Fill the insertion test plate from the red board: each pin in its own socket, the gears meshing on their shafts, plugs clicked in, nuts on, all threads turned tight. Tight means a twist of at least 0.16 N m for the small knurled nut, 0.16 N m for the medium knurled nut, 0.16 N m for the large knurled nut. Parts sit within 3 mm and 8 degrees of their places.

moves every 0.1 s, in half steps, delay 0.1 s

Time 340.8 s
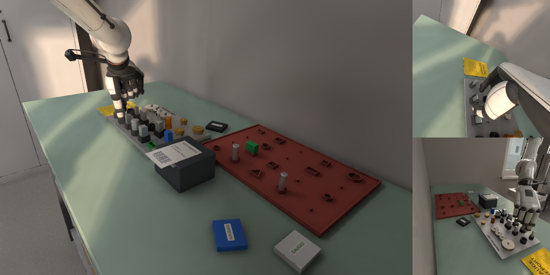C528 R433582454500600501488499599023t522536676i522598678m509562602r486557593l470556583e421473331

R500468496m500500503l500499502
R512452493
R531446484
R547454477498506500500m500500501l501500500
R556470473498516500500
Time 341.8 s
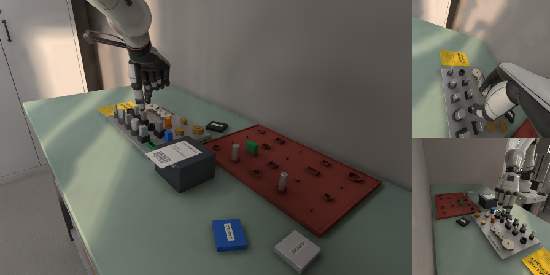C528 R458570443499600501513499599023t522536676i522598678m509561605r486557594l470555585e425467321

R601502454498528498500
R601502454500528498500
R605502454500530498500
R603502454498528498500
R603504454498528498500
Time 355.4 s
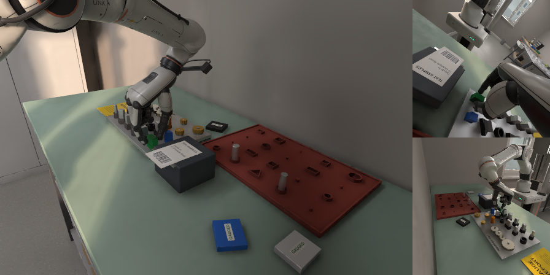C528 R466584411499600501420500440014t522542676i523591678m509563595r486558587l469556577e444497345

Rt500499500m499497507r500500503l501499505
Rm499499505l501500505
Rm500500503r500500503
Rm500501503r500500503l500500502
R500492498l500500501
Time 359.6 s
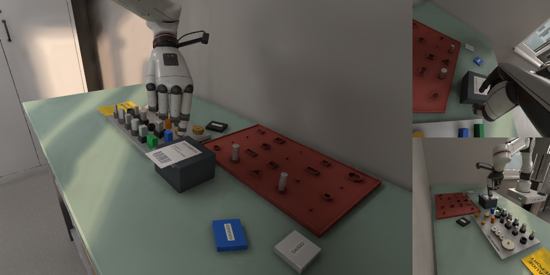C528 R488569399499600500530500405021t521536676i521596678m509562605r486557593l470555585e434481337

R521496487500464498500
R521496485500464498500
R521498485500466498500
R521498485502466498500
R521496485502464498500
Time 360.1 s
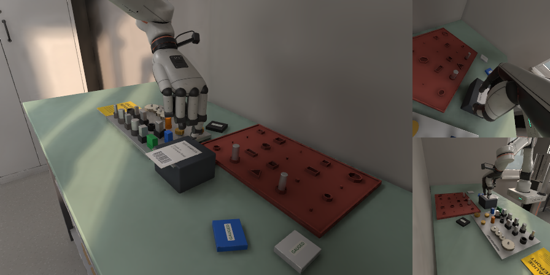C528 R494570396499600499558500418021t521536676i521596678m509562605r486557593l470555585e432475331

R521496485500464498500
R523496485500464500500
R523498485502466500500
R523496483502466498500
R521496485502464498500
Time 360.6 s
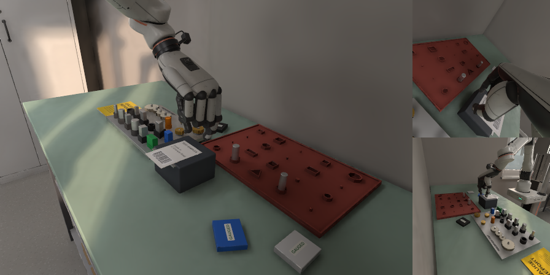C528 R500570393499600500582500443021t521536676i521596678m509562605r486557593l470555585e429468322

R521496485502464498500
R523496485500466498500
R523496485500466498500
R521498485502464500500
R521498483502464500500
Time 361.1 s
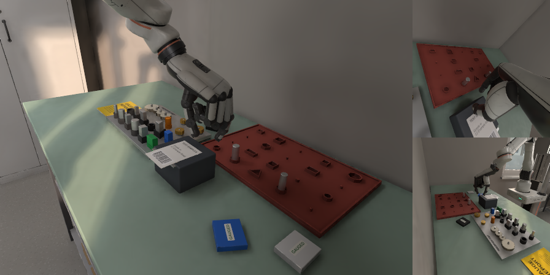C528 R506570389500600499597500477021t521536676i521596678m509562605r486557593l470555585e427462311

R523496483502464498500
R523496485502464498500
R523496485502466498500
R523496485502466500500
R523498485502464500500
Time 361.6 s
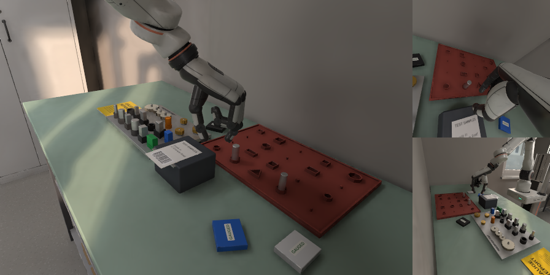C528 R512570386500600499599500511021t521536676i521596678m509562605r486557593l470555585e427459303

R523498485502464500500
R523498485502466500500
R523496485502466500500
R521496485502468500500
R519496487502472500500
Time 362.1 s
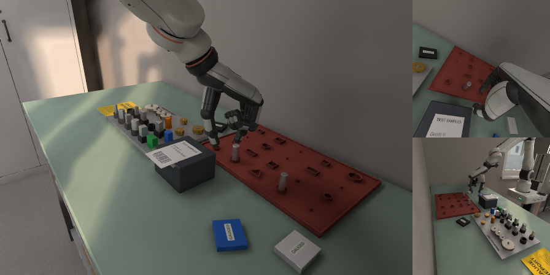C528 R518570383500600499591501541021t521536676i521596678m509562605r486557593l470555585e428458299

R517498489502476500500
R515498489502478500500
R513498489502478500500
R513498491502480500500
R513498491502482500500
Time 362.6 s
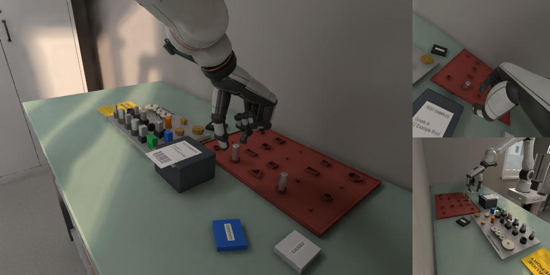C528 R522570380500600499579500562021t521536676i521596678m509562605r486557593l470555585e431458296

R512498493502480500500
R513498491502480500500
R513498491502480500500
R513498491502478500500
R513500491500476500500
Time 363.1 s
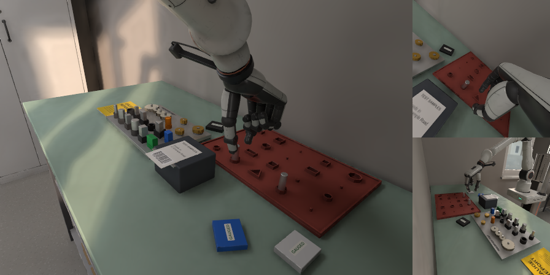C528 R526570379500600500567500574021t521536676i521596678m509562605r486557593l470555585e433459296

R515500489500476500500
R517498489500472500500
R517498487502470502500
R521498487502468502500
R523498485502464500500
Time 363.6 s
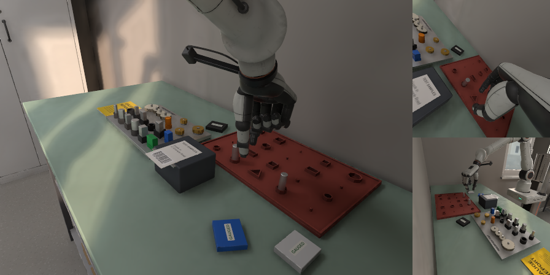C528 R530570376500600500545500589021t521536676i521596678m509562605r486557593l470555585e439461296

R521498485502464500500
R521500485502464500500
R521500485500464500500
R523500487500464502500
R521500487500466502500
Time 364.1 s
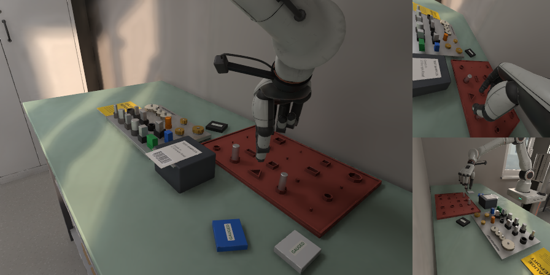C528 R537569373501600500509500600021t521536676i521596678m509562605r486557593l470555585e453468298

R519500487500466502500
R515500489500466500500
R513500491500466500500
R508500492500464502500
R508500494498464502500
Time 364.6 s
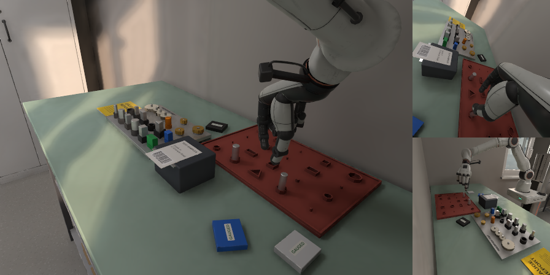C528 R541570371500600501476499597021t521536676i521596678m509562605r486557593l470555585e463476301

R508502494498464502500
R506502494500466502500
R508502492500466500500
R510502493498466500500
R521506487498476502500
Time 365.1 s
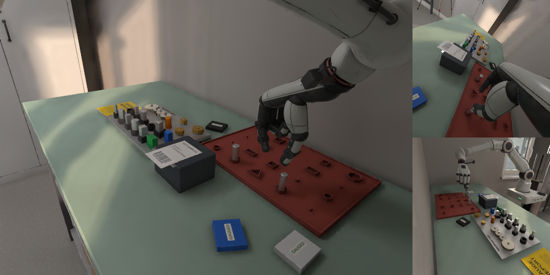C528 R544570369501600501445500584021t521536676i521596678m509562605r486557593l470555585e473487305

R529512484498486502500
R521508485
hold
hold
hold
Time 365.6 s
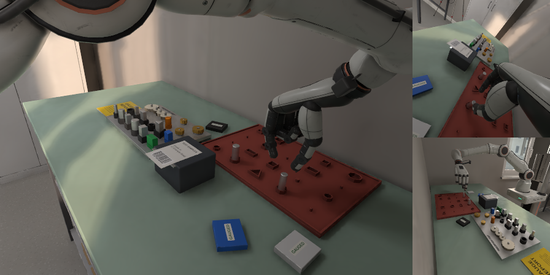C528 R548572367500600500440500580021t521536676i521596678m509562605r486557593l470555585e478494305

hold
hold
R498498502
hold
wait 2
R506512496
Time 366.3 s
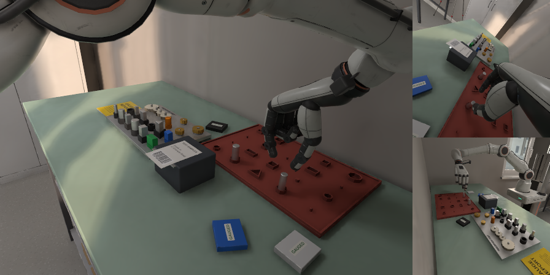C528 R548572367500600500440500580021t521536676i521596678m509562605r486557593l470555585e478494306

R512524493
R508520492
hold
hold
hold
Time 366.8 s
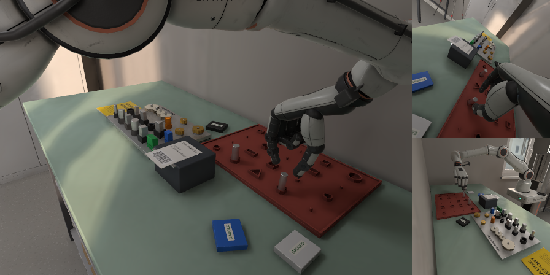C528 R550575366500600500440500580021t521536676i521596678m509562605r486557593l470555585e479496306

R498510500t500503500i500498500
R500522500t500505500i500496500
R498528500i500496500
R498526500t500504500i500496500
R498522498t500503500i500496500
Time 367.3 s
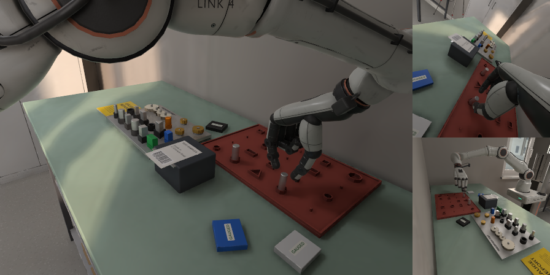C528 R550580366500600500440500580015t522541676i522593678m509562605r486557593l470555585e480498306

R498520498t500503500i500496500
Rt500503500i500495500
R498502500t499503500i500495500
Rt500503500i501495500
Rt500503500i501495500
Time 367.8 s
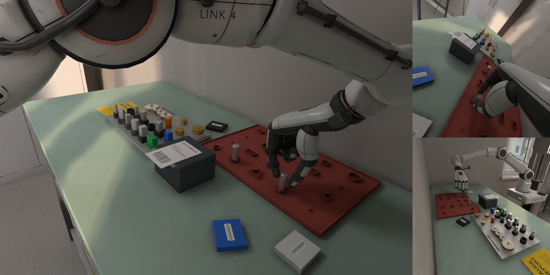C528 R550584366500600500440500580007t521545676i522586678m509562605r486557593l470555585e481499306

Rt500504500i500495500
Ri500495500
Rt500502499i500497499
Rt501508498i502492497m500500497r500501497l500500497
R498496498t501514496i502487495m500499495r500500496l501501496
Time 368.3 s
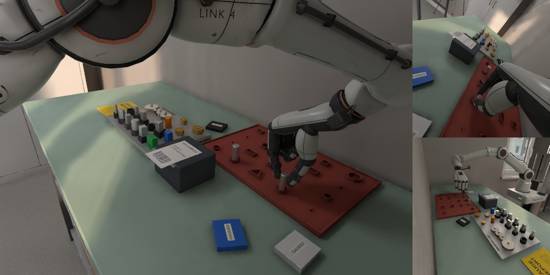C528 R550584367500600500440500580003t521548676i522581678m509562605r486557593l470556584e480498306

R498478500t501514496i502487495m500500495r500500496
R496460502t501515495i502486495m500500495r500500496l501501496
R481448515m500500495r500500496
R462448528m500500496r500501496l501501497
R445458543500510500500m500500496r500501496l500501497
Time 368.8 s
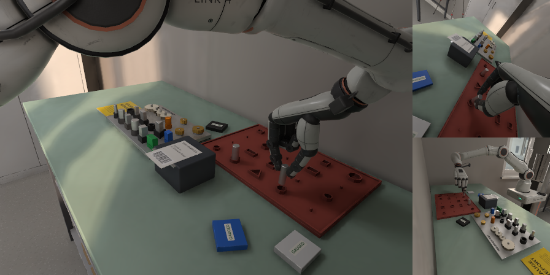C528 R549577368500600500440500580001t521549676i523581678m509562598r486557587l470557578e479495306

R433472552500520500500m500500496r500501496l500501497
R420484563500522500500m500500496r499501496l500501497
R416490567502520500500m500501496l500501497
R414492567502520500500r499502498
R412492569502520500500m500502498
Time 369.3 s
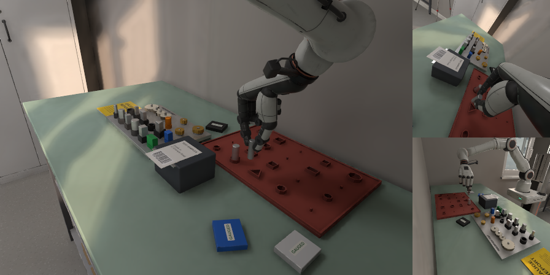C528 R528570385500600500454500589001t521549676i523581678m509563591r486559581l469559573e461477309

R412492569502518500500
R412492569502518500500
R412492571502520500500r500501499
R414492569502520500500
R414494567502518500500
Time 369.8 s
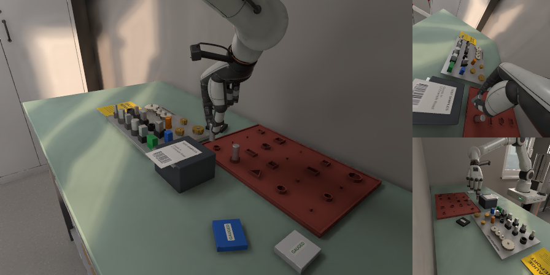C528 R507569402499600499470500595002t521549676i523581678m509564590r486560580l469559573e448470311

R412492569502518500500
R412492571502520498500
R412492571502520498500
R414494567502518500500
R416494565502518500500
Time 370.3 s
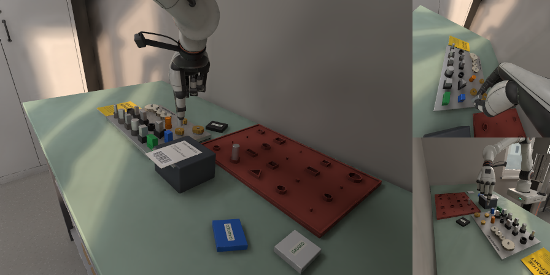C528 R484567422499600499487501599002t521549676i523581678m510564590r486561580l469559572e436466314

R426496558504522498500
R437500548504522498500
R445512543502514500500
R452524539
R464532526
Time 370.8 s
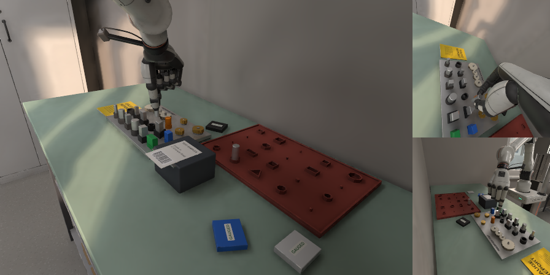C528 R465568437499600500505500600002t521549676i523581678m509564590r486561580l469559572e428466318

R481530511
R494518502
hold
hold
hold
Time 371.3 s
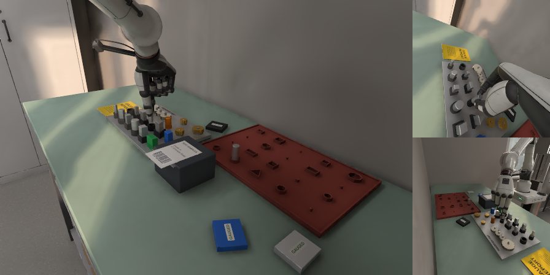C528 R460575441499600500505500600002t521549676i523581678m510564590r486561580l469559572e428468322

hold
hold
R500498496
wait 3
R500504494502502498500
R501508490504502498500
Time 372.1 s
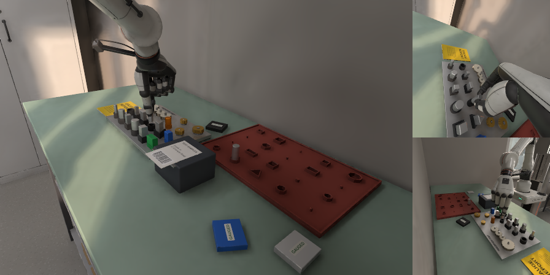C528 R460575441500600501505499600002t521549676i523581678m509564590r486561580l469559572e427468322

R500510492
R500510496
R500516498
R500518498
R500518496
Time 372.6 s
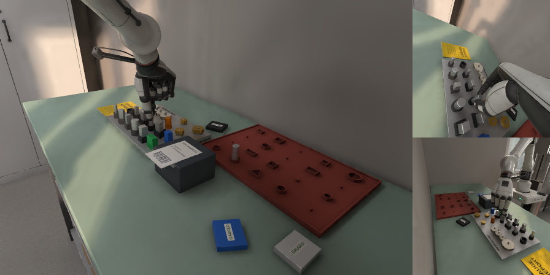C528 R460579441500600502506498600002t521549676i523581678m509564590r486561580l469559572e428468322

R500514496
R500510498
R500506498
hold
hold
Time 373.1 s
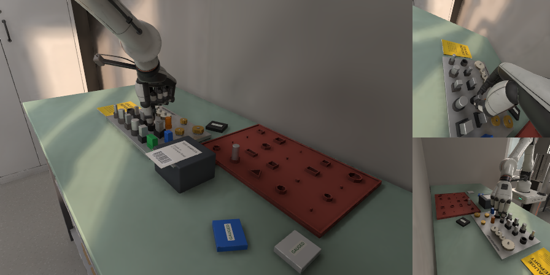C528 R460582441500600502506498600002t521549676i523581678m510564590r486561580l469559572e428469323

Rt502511497i502489497
Rt501504499i501496499
Rt500499500i500500499
Rt500499500i500501500
Rt500498500i500502500
Rt500498500
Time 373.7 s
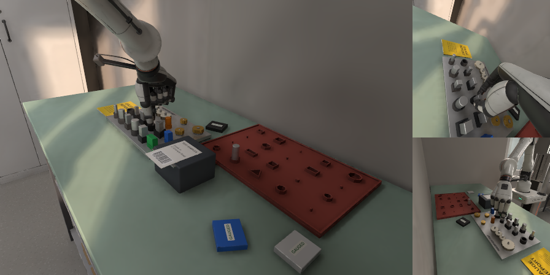C528 R461582441500600502506498600005t521547676i523583678m509564590r486561580l469559572e428469323

Rt500494500i499507500m500499502r500499502l500499502
Rt500489500i498513500m500501505r500496504l501497504
Rt500489500i498513500m500500507r500497509l501498507
Rt500494500i499508500m499498511r500500506l501499504
Rr500500504l500500502
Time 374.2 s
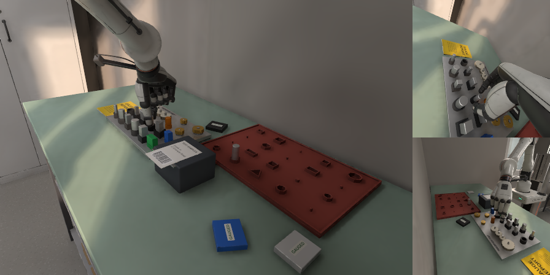C528 R461582441500600502506498600022t521537676i521595678m510565595r486557585l469556577e428469323

Rm499500503r500499504l500500502
Rm500500503r500499504
Rr500500503l501500502
Rr500500503l501500502
Rm500500502l500500502
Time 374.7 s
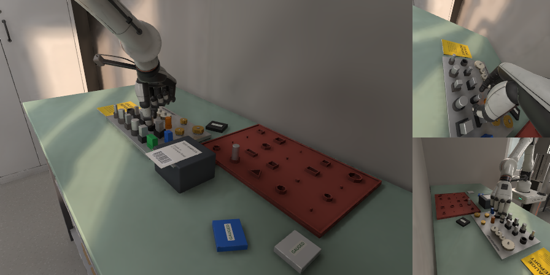C528 R461582441500600502506498600024t521535676i521599678m509562604r486557592l470556581e428469323

R498496496l500500502
R500482496
R502464496l501499501
R515450489l501499501
R531448478
R552458465
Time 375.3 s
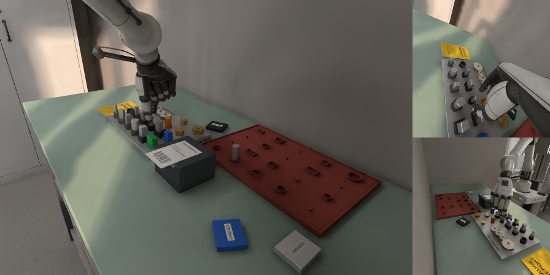C528 R463575439500600502506498600024t521535676i521599678m509561605r486557594l470555584e428466319

R567474456
R577490449
R585498445498500500500
R586502443
R586502443
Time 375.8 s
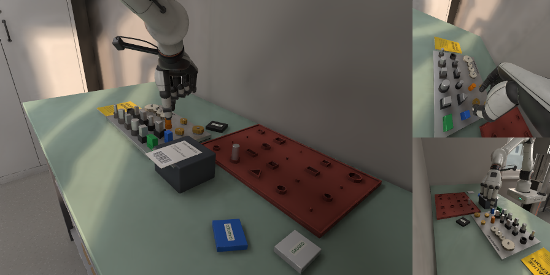C528 R480570428500600502506498600024t521535676i521599678m509561605r486556594l470555584e432465314

R584502443
R586502443498500500500
R586502443
R583502445
R579502447
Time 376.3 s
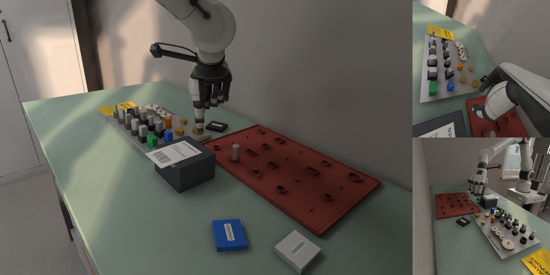C528 R505571412500600501505499600024t521535676i521599678m509561605r486556594l470555584e443467310

R575504450
R569504454
R561504460498500500500
R542510470
R525514481
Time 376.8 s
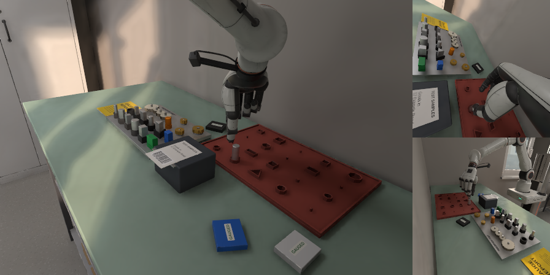C528 R524573400499600501505499600024t521535676i521599678m509561605r486556594l470555584e452471309

R511510491
hold
hold
hold
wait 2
R498498500
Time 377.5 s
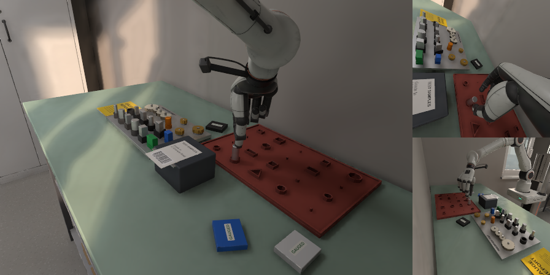C528 R526575398500600500505500600024t521535676i521599678m509561605r486556594l470555584e453472309

hold
hold
hold
R498512498t500504501i500494500
R498524498
R498530498t500504500i500494500
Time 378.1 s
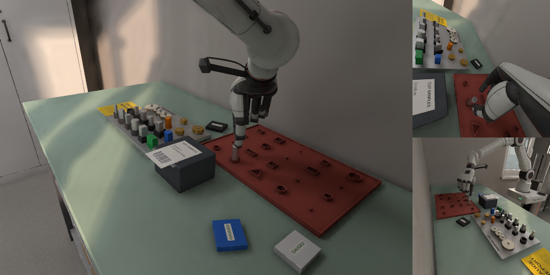C528 R526577398500600500505500600021t521537677i521596678m509561605r486556594l470555584e453473310

R498526498500500498500t500506500i500494500
R498522498i500494500
R498518498t500505500i500494500
R500512498t500505500i501494500
Rt500505500i501494500
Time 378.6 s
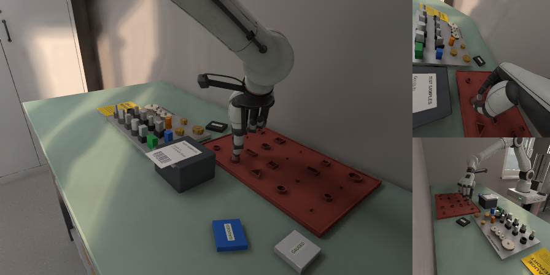C528 R526583398500600500505500600010t521544677i522588679m509562606r486556594l470555584e455474311

Rt500505500i501493500
Rt500503499i500495499r500501499
Rt500509497i501491496m500500497r500501497l500501498
Rt501515495i502486494m500499495r500500496l501500496
Rt501516495i502486495r500500496l501501496
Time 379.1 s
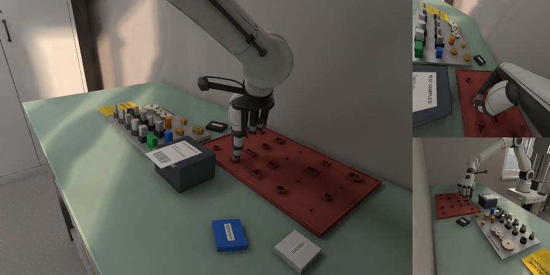C528 R526584398500600500505500600005t521546677i522583679m509562605r486557593l470556584e455474311

Rt501516495i502485495m500500495r500500496l501501496
R498494498m500500495r500500496l501501497
R498478500m500500496r500501496l500501497
R494464504m500500496r500501496l500501497
R475462519m500500496r499501496l500501497
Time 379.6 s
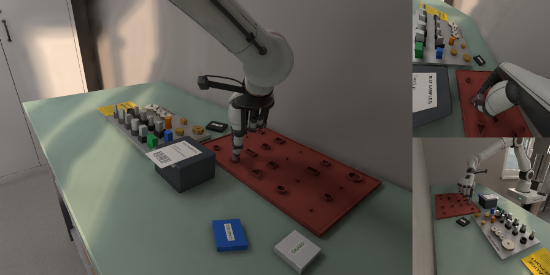C528 R526581398500600500505500600003t521548676i522583678m509562597r486557586l470557577e453473310

R452468537m500500496r499501496l500501497
R433476552m500500496l500501497
R424482558m500501497r500502498
R418486563
R414486565m500502498r500502498
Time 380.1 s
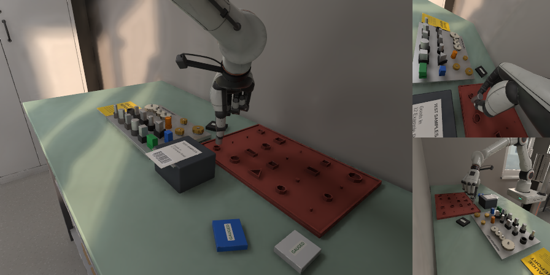C528 R511575411500600500506500600004t521548676i522583678m509563591r486559581l469559573e445469313

R416486565
R414484565
R414484565
R416484565
R416484567
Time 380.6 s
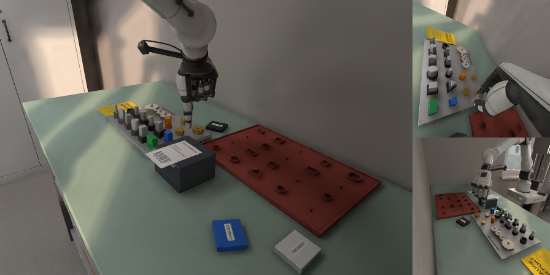C528 R488571429501600500506500600004t521548676i522583678m509564589r486560580l469559572e436468319

R414486565502500502500
R416486565
R416486565
R416484563
R416484563
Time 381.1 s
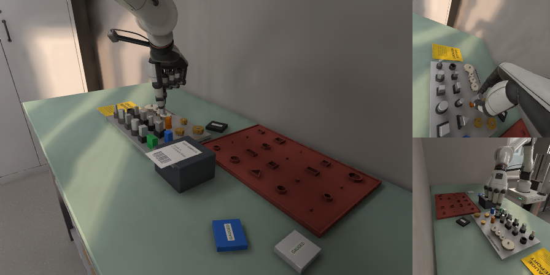C528 R467569447500600500506500600004t521548676i522583678m509564589r486560580l469559572e430470325

R414484565
R416486565
R420492559
R427502554
R439520546
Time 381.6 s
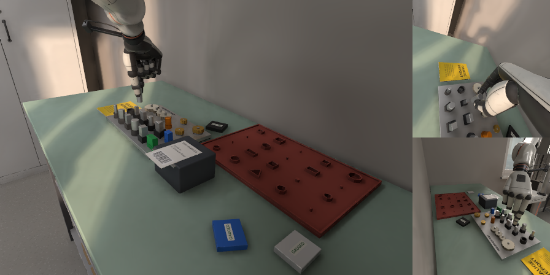C528 R443566466500600500506500600004t521548676i522583678m509564589r486560579l469559572e422478337

R454534535
R475538517
R490534503
R498520498
hold
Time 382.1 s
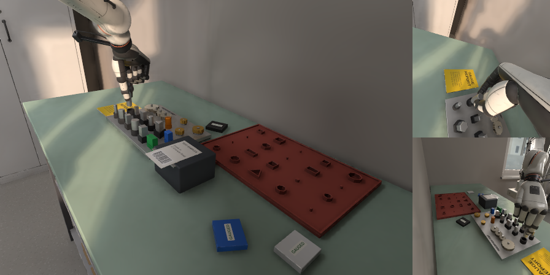C528 R434574473500600500506500600004t521548676i522583678m509564589r486560579l469559572e420482342

hold
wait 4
R500496496
hold
hold
hold
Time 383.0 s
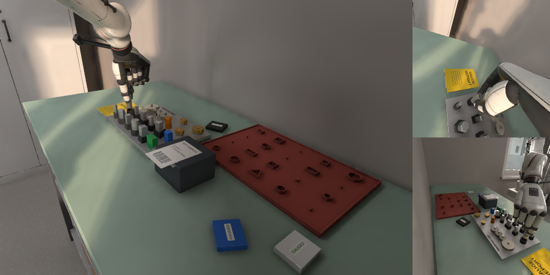C528 R435575473500600501506499600004t521548676i522583678m509564589r486560579l469559572e420482342

R502500498
R502504498
R502508498
R500510496
R500514496
R500518496
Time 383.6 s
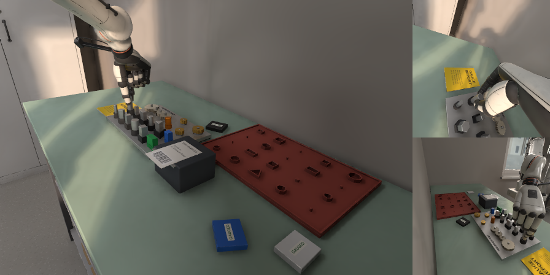C528 R435578473500600501506499600004t521548676i522583678m509564589r486560579l469559572e420483342

R500520496
R500516498
R498510498
R498504496
hold
